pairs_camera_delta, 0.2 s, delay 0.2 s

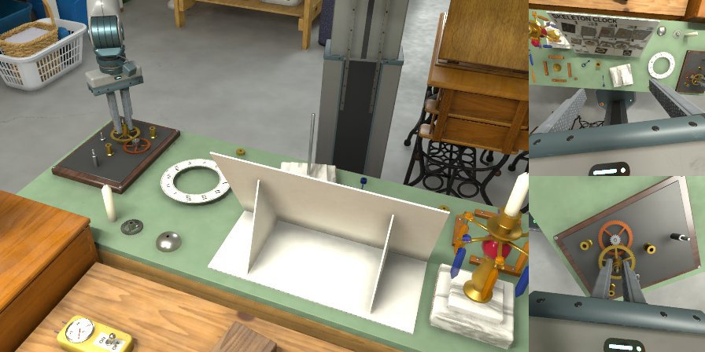R -375 -134 1342, -1 79 61, -82 34 -47, 19. L 112 -323 838, -1 79 61, -99 -11 12, 128. Base. Camera 788, 1 -79 -61

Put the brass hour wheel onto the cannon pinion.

R: position x=+0 y=+8 z=+7 grip=-19 | L: position x=+0 y=+0 z=+0 | base forward=+0 left=+0 turn_left=+0.0
